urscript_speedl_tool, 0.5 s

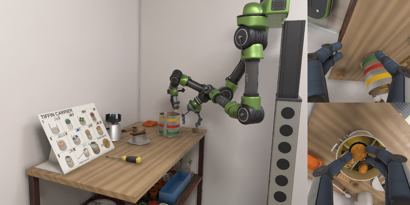R 155 325 1894, 10 99 4, 30 1 -95, 25, tips 0 -21 145, 12 23 147, -12 20 146. L 241 389 1675, -16 97 21, -99 -17 4, 66, tips 0 42 146, 12 -41 147, -12 -40 147. Base. Camera 1342, 0 15 99, 100 -2 0

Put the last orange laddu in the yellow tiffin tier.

speedl(in_tool([-0.009, 0.001, 0.077, 0.00, 0.00, 0.00]), a=5) # right
rq_move(234) # right
set_thumb([0.000, 0.000, 0.000]) # right
set_index([0.000, -0.003, -0.001]) # right
set_middle([0.000, 0.000, 0.000]) # right
speedl(in_tool([0.000, 0.000, 0.000, 0.00, 0.00, 0.00]), a=5) # left
rq_move(121) # left
set_thumb([0.000, 0.000, 0.000]) # left
set_index([0.000, 0.000, 0.000]) # left
set_middle([0.000, 0.000, 0.000]) # left
set_base([0.000, 0.000, 0.000])
